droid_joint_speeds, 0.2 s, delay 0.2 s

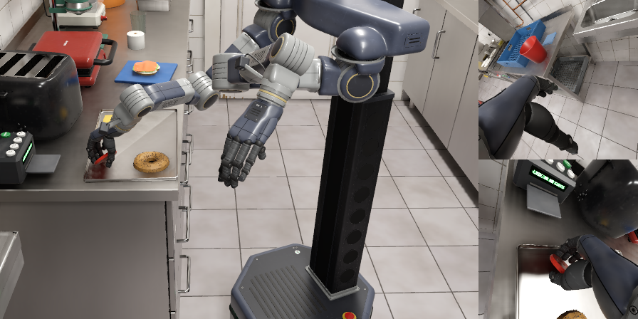R joints -7 58 -34 51 -8 -97 79, 643 -106 24, -2 1 -100, 61 -79 -2, 34, tips 17 39 125, 21 88 126, 4 88 125, -13 88 122, -27 90 109. L joints -20 92 59 104 -68 -98 -51, 461 389 263, 0 0 -100, -90 -43 0, 96, tips 15 12 123, 21 -106 124, 4 -106 125, -13 -107 122, -28 -104 102. Torso joints 562. Base. Camera 879 1238 861, -37 -77 -53, -91 41 4

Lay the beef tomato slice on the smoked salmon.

[0.00, 0.00, 0.00, 0.00, 0.00, 0.00, 0.00, 0.80, 0.000, 0.000, 0.000, 0.001, -0.030, 0.002, 0.005, -0.048, 0.002, 0.000, 0.000, 0.000, 0.005, -0.016, 0.004, 0.00, 0.00, 0.00, 0.00, 0.00, 0.00, 0.00, 0.00, 0.000, 0.000, 0.000, 0.000, 0.000, 0.000, 0.000, 0.000, 0.000, 0.000, 0.000, 0.000, 0.000, 0.000, 0.000, 0.000, 0.000, 0.000, 0.00]
